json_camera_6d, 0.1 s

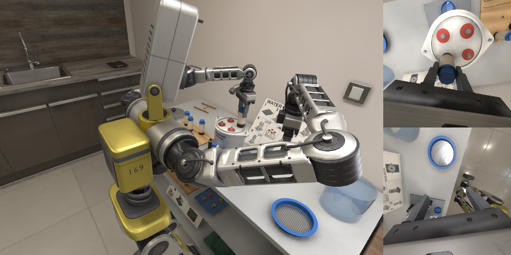R 318 54 718, -2 85 53, -44 46 -77, 88. L 256 -73 1058, -3 85 52, -26 -51 82, 39. Base. Camera 767, 3 -85 -53
{"right": {"position": [0.318, 0.054, 0.718], "rotation": [0.899, 0.249, -0.360, -0.437, 0.464, -0.771], "gripper": 0.088}, "left": {"position": [0.256, -0.073, 1.058], "rotation": [-0.966, 0.113, -0.231, -0.256, -0.513, 0.819], "gripper": 0.039}, "base": [0.000, 0.000, 0.000]}

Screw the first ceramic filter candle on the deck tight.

{"right": {"position": [0.318, 0.054, 0.717], "rotation": [0.899, 0.249, -0.360, -0.437, 0.464, -0.771], "gripper": 0.088}, "left": {"position": [0.256, -0.073, 1.058], "rotation": [-0.968, 0.109, -0.225, -0.248, -0.514, 0.821], "gripper": 0.029}, "base": [0.000, 0.000, 0.000]}
